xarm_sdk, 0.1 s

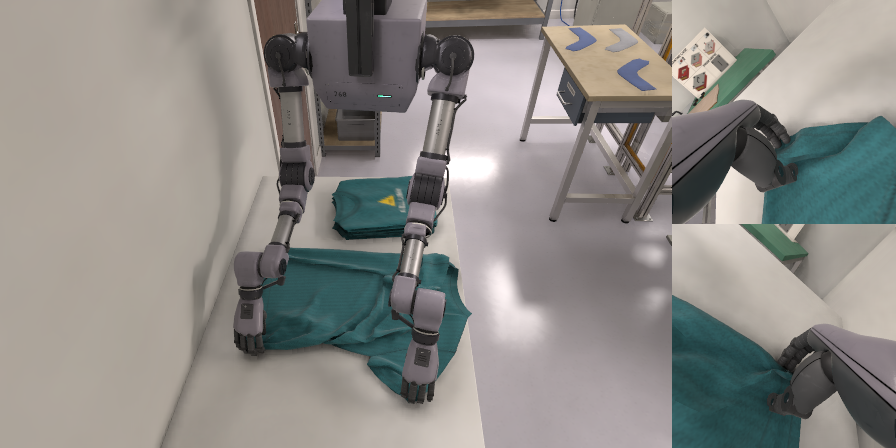R 573 -209 815, -1 0 -100, 99 17 -1, 43, tips 15 19 124, 23 75 125, 5 78 125, -13 77 122, -34 77 110. L 624 212 815, 1 0 -100, -100 9 -1, 32, tips 15 -26 123, 23 -72 125, 5 -75 125, -13 -74 122, -34 -75 110. Base. Camera 1183 217 1868, -71 -21 -67, -23 97 -6
right.set_servo_cartesian([573.2, -208.9, 815.1, -179.5, 0.1, 99.8])
right.set_gripper_position(381)
right.move_thumb(15.3, 18.6, 124.0)
right.move_index(23.0, 75.3, 125.3)
right.move_middle(5.0, 77.9, 125.1)
right.move_ring(-13.5, 77.0, 121.7)
right.move_little(-34.4, 77.5, 109.7)
left.set_servo_cartesian([623.6, 211.6, 815.3, -179.7, 0.3, -94.9])
left.set_gripper_position(285)
left.move_thumb(15.4, -26.4, 123.0)
left.move_index(22.8, -72.4, 124.7)
left.move_middle(5.0, -74.8, 124.7)
left.move_ring(-13.2, -73.7, 121.5)
left.move_little(-34.0, -75.5, 109.8)
base.move(0.0, 0.0, 0.0)

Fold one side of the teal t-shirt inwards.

right.set_servo_cartesian([571.8, -208.6, 812.1, -179.8, 0.1, 99.9])
right.set_gripper_position(0)
right.move_thumb(18.9, 59.8, 108.6)
right.move_index(21.0, 52.7, 119.1)
right.move_middle(5.0, 64.5, 121.9)
right.move_ring(-13.0, 71.2, 121.7)
right.move_little(-33.5, 71.7, 109.7)
left.set_servo_cartesian([620.9, 212.0, 812.0, -180.0, 0.3, -95.0])
left.set_gripper_position(0)
left.move_thumb(18.5, -57.0, 111.1)
left.move_index(21.3, -54.0, 120.0)
left.move_middle(5.0, -63.1, 122.2)
left.move_ring(-12.7, -68.4, 121.5)
left.move_little(-33.1, -69.1, 109.8)
